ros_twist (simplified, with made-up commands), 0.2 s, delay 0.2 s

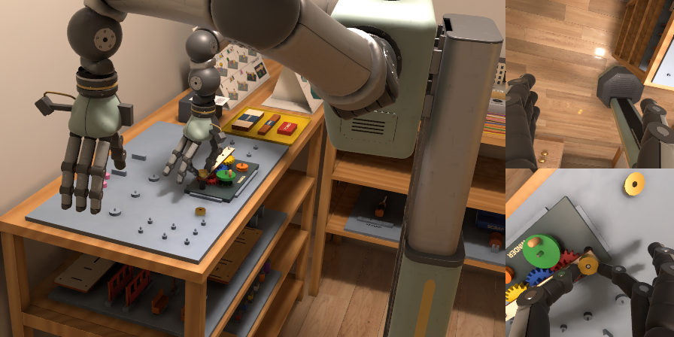R 447 -193 80, 1 0 -100, 63 78 1, 19, tips 0 -21 145, 23 78 145, 0 16 146, -23 89 140. L 448 391 326, 0 0 -100, 0 -100 0, 126, tips 0 76 145, 23 -74 147, 0 -74 147, -23 -74 147. Base. Camera 48 1259 806, 16 -89 -43, -98 -21 6

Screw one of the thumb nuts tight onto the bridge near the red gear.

right_twist: {linear: {x: -0.003, y: 0.006, z: -0.001}, angular: {x: -0.02, y: 0.04, z: 2.13}}
right_gripper: {position: 0.025}
right_thumb: {thumb_x: 0.000, thumb_y: -0.020, thumb_z: -0.005}
right_index: {index_x: 0.000, index_y: 0.000, index_z: 0.000}
right_middle: {middle_x: 0.000, middle_y: 0.019, middle_z: -0.004}
right_ring: {ring_x: 0.000, ring_y: 0.000, ring_z: 0.000}
left_twist: {linear: {x: -0.001, y: 0.002, z: 0.000}, angular: {x: 0.00, y: 0.00, z: 0.00}}
left_gripper: {position: 0.126}
left_thumb: {thumb_x: 0.000, thumb_y: 0.000, thumb_z: 0.000}
left_index: {index_x: 0.000, index_y: 0.000, index_z: 0.000}
left_middle: {middle_x: 0.000, middle_y: 0.000, middle_z: 0.000}
left_ring: {ring_x: 0.000, ring_y: 0.000, ring_z: 0.000}
cmd_vel: {linear: {x: 0.000, y: 0.000}, angular: {z: 0.00}}
